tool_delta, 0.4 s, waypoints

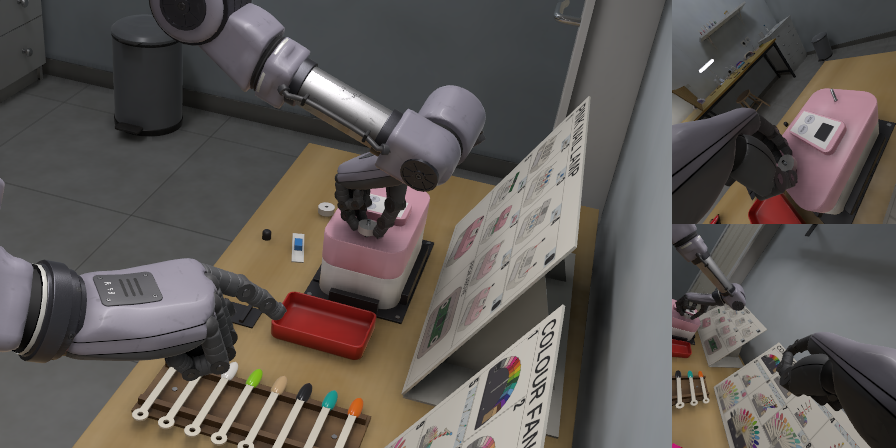R -51 467 530, 44 88 21, 79 -48 38, 0, tips 32 78 95, 26 110 122, 5 41 64, -11 37 59, -27 36 54. L 107 639 1028, 0 100 1, 73 0 -68, 18, tips 15 -31 124, 22 -64 125, 5 -64 125, -12 -43 56, -28 -40 51. Base. Camera 759, 5 53 85, 100 -10 0

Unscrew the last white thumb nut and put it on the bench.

R500500500t500501500i500500500m500500500r500500500l500500500 L500500492500500500485t503474490i499514495m500513494r500500500l500501501 B500500500
